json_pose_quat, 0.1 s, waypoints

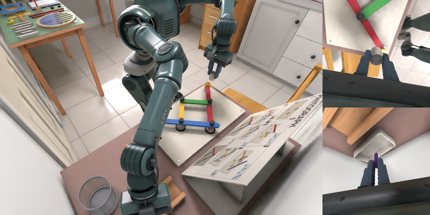R 382 -820 103, 31 -45 -84, 83 56 0, 8. L 393 -177 137, 0 0 -100, -89 46 0, 26. Base. Camera 429 -863 634, -26 61 -75, 92 39 0
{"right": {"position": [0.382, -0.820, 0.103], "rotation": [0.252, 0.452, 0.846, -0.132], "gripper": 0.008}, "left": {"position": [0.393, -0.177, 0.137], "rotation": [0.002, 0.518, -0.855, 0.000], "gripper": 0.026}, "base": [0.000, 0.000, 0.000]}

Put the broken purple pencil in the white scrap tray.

{"right": {"position": [0.389, -0.836, 0.096], "rotation": [0.261, 0.481, 0.824, -0.147], "gripper": 0.005}, "left": {"rotation": [0.003, 0.524, -0.852, -0.002], "gripper": 0.000}}
